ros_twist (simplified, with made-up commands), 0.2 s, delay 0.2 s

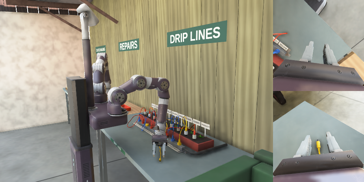R 237 -374 44, -51 -64 -57, -78 63 0, 47. L 218 447 188, -11 -18 -98, -50 86 -10, 32. Base. Camera -405 -1336 636, 46 87 -17, 88 -47 -4

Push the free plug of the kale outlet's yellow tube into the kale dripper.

right_twist: {linear: {x: 0.039, y: 0.008, z: -0.074}, angular: {x: 0.00, y: 0.00, z: 0.04}}
right_gripper: {position: 0.025}
left_twist: {linear: {x: 0.000, y: 0.000, z: 0.000}, angular: {x: 0.00, y: 0.00, z: 0.00}}
left_gripper: {position: 0.032}
cmd_vel: {linear: {x: 0.000, y: 0.000}, angular: {z: 0.00}}
